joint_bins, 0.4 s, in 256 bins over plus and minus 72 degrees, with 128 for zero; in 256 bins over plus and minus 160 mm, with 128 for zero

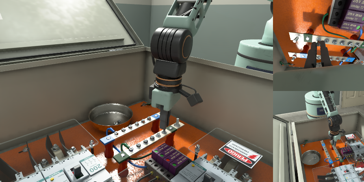R joints 18 68 22 72 -29 45 -97, 694 -61 705, 0 0 -100, 95 32 0, 9. Torso joints 92. Camera 1042 218 1005, -61 -69 -39, -76 65 2

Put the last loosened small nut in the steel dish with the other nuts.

132 124 122 124 139 132 151 21 128
